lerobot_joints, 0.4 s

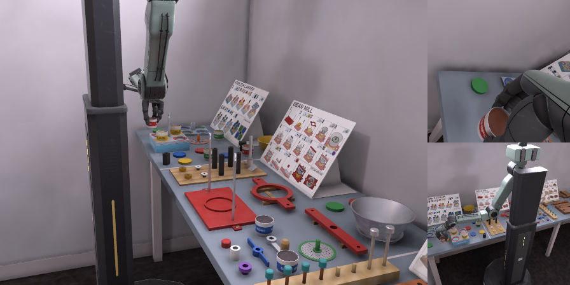R joints -90 23 71 -28 -70 52, 161 635 101, 0 0 -100, 74 67 0, 44, tips 20 23 149, 30 85 150, 8 86 150, -13 49 72. Torso joints 786. Base. Camera -229 -1366 600, 33 90 -29, 94 -33 2
{"j1.pos": -89.7, "j2.pos": 23.1, "j3.pos": 71.5, "j4.pos": -28.3, "j5.pos": -69.9, "j6.pos": 51.9, "grip.pos": 38, "thumb_x.pos": 19.9, "thumb_y.pos": 22.7, "thumb_z.pos": 148.7, "index_x.pos": 30.4, "index_y.pos": 85.3, "index_z.pos": 150.2, "middle_x.pos": 7.6, "middle_y.pos": 85.5, "middle_z.pos": 149.9, "ring_x.pos": -13.4, "ring_y.pos": 48.8, "ring_z.pos": 72.1, "t1.pos": 785.7, "forward.pos": 0.0, "left.pos": 0.0, "turn_left.pos": 0.0}

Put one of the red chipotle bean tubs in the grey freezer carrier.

{"j1.pos": -89.0, "j2.pos": 11.0, "j3.pos": 91.5, "j4.pos": -26.9, "j5.pos": -77.0, "j6.pos": 47.2, "grip.pos": 25, "thumb_x.pos": 20.7, "thumb_y.pos": 36.3, "thumb_z.pos": 146.5, "index_x.pos": 29.7, "index_y.pos": 78.6, "index_z.pos": 149.1, "middle_x.pos": 7.4, "middle_y.pos": 78.1, "middle_z.pos": 147.9, "ring_x.pos": -13.5, "ring_y.pos": 50.4, "ring_z.pos": 68.1, "t1.pos": 785.8, "forward.pos": 0.0, "left.pos": 0.0, "turn_left.pos": 0.0}
